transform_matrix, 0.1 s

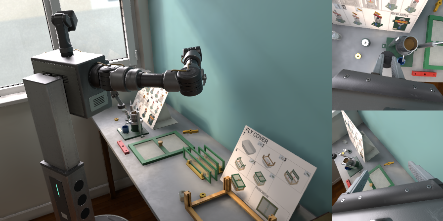R 524 -413 383, 55 38 -75, 57 -82 0, 110. L 475 121 190, 33 -24 -91, -60 -80 0, 21. Base. Camera -925 -1329 1002, 72 56 -41, 58 -81 -7
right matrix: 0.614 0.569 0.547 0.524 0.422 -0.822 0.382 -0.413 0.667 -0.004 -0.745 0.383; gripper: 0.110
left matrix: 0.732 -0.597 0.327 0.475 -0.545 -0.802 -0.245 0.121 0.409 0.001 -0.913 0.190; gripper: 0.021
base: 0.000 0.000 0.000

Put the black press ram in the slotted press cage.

right matrix: 0.614 0.570 0.547 0.524 0.422 -0.822 0.383 -0.414 0.668 -0.004 -0.745 0.383
left matrix: 0.731 -0.598 0.328 0.467 -0.545 -0.802 -0.245 0.072 0.410 0.001 -0.912 0.183; gripper: 0.012
